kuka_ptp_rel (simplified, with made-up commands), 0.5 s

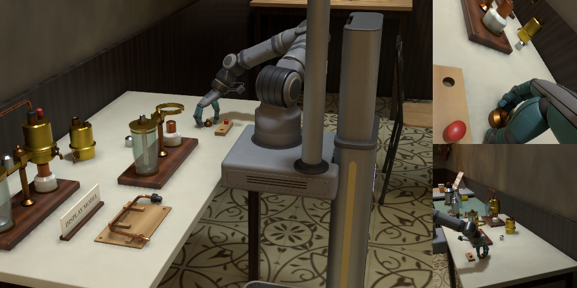R joints -70 -67 -112 109 -33 44 -73, 350 -248 13, 0 0 -100, 79 62 0, 34, tips 13 16 104, 20 63 106, 6 62 106. Torso joints 520. Base. Camera -230 1491 733, 28 -87 -40, -96 -29 -3

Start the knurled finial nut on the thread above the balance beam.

GRIP(6.2)
SET_thumb({thumb_x 0.9, thumb_y 5.8, thumb_z -1.5})
SET_index({index_x -1.2, index_y -5.5, index_z -0.6})
SET_middle({middle_x 0.0, middle_y -5.3, middle_z -1.6})
